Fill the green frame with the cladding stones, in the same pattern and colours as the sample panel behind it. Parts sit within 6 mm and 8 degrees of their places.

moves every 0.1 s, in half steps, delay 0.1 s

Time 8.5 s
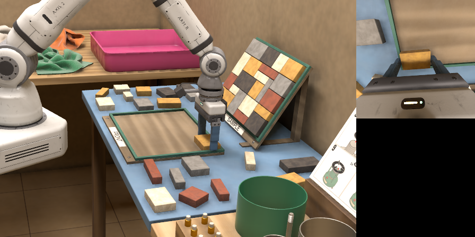C522 R527662611500600500468500595080e462536612

R498456494500500500511
R489448466
R479458433
R474476409
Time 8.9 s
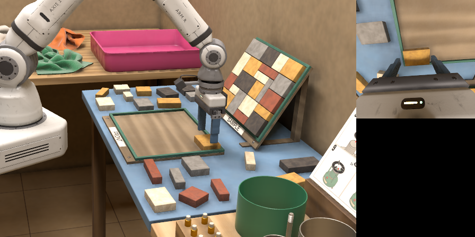C522 R526655608500600500468500595087e458532611

R472490402500502500500
R472504402
R472514408500500500500
R478522431
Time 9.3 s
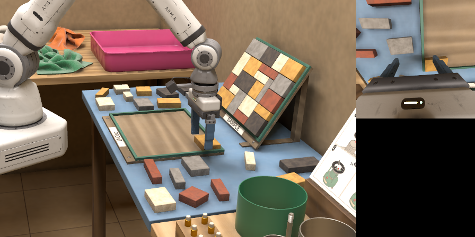C522 R520652589500600500469500595091e454530602

R488522457
R496514482
hold
hold
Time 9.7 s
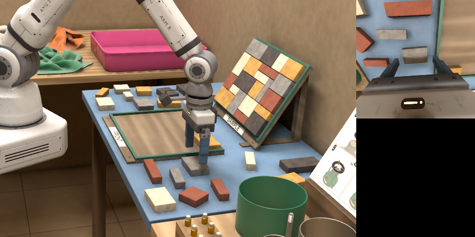C522 R517656579500600501469499595091e454531596

hold
R502514499
R501526497
R499534498
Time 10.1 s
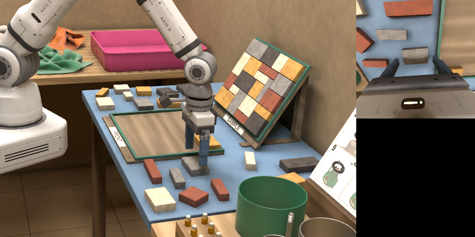C522 R518658578500600500469500595091e455532596

R500528500
R500520500
R500512500
hold
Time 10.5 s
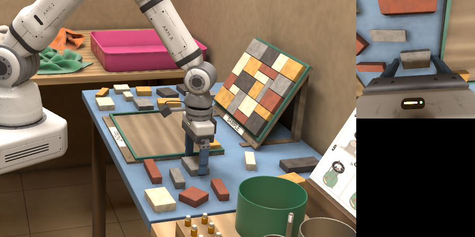C522 R518663578500600500469500595091e458534595

hold
R500500500500500500476
hold
hold
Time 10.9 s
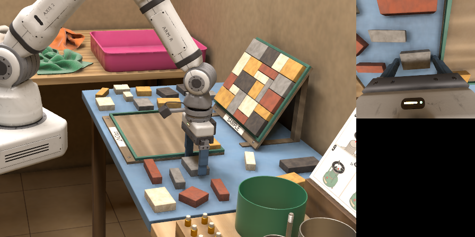C522 R517664578500600500469500595081e458535595

hold
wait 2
R500496500
R500478500
R500454504
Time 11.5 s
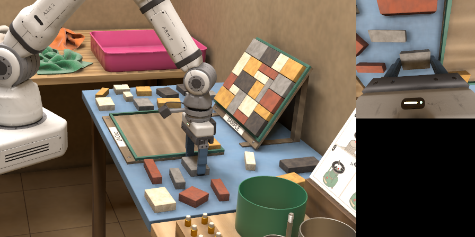C522 R517663578500600500469500595076e458534595

R498436522
R494434547
R491452574
R489476590
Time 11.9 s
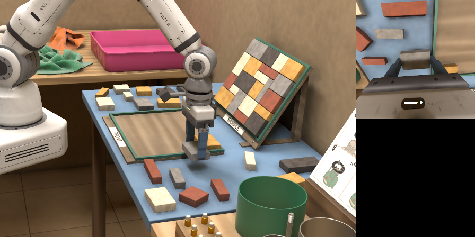C522 R517652583500600500469500595076e452529599

R489498596
R489510590
R491518567
R495518543
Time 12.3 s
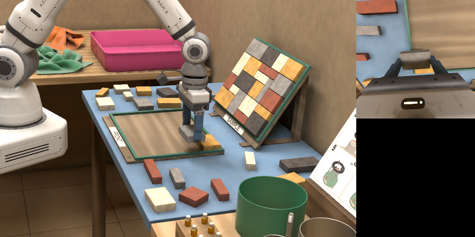C522 R514651604500600500469500595076e449526610

R498512518
hold
hold
R500498500
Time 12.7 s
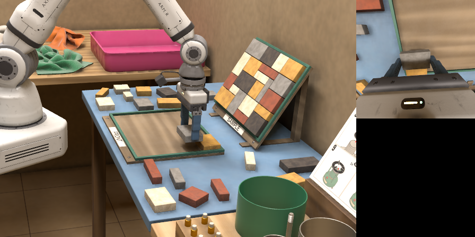C522 R514653607500600500469500595076e450527611

R500500500
R500512500
R499524498
R499530498
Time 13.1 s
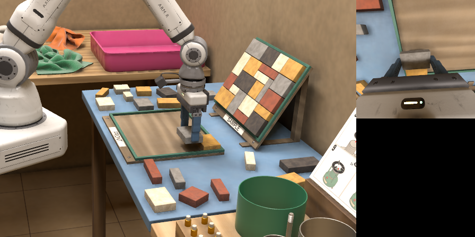C522 R514655607500600500469500595076e451527610

R499530498
R502522499
R504514499
R502506499
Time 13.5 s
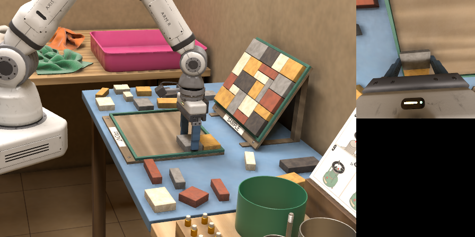C522 R514661607500600500469500595076e455530610

R502504499500500500510
R502502499500500500504
hold
hold
